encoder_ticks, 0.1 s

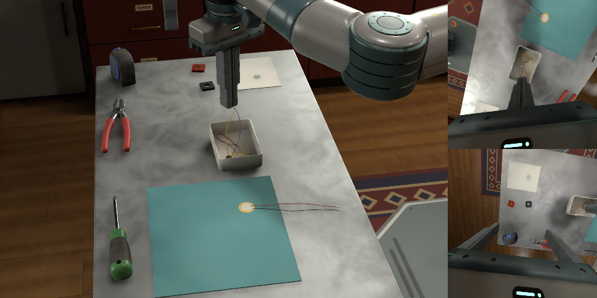R joints 92 15 -71 64 83 -109 49, 733 -104 179, 0 0 -100, 0 100 0, 128. L joints 92 28 -85 91 92 -96 4, 646 125 97, 0 0 -100, 87 50 0, 1. Torso joints 589. Camera 790 1270 813, -9 -81 -58, -99 13 -3
3100,2221,1240,2781,2995,812,2600,128,3094,2363,1079,3089,3090,958,2093,1,589

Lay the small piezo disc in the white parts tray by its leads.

3101,2221,1240,2781,2996,812,2600,128,3076,2355,1073,3100,3076,972,2353,3,588
